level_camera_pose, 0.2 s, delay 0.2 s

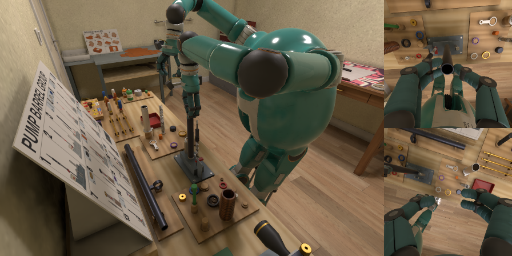R -101 283 841, -16 97 -20, -75 1 66, 44, tips 0 -31 129, 12 30 131, -12 30 131. L -12 354 658, -1 100 1, -37 -1 93, 20, tips 0 19 144, 12 -18 146, -12 -17 146. Base. Camera 617, -1 54 84, 100 1 0
R475571460484597480425501566044t500500500i500500500m500500500 L497589414499600501463499593020t500500500i500500500m500500500 B500500500

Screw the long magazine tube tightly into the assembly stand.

R475571460484597480425501566045t500499500 L497589415499600501405499530017t500499500i500501500m500503499
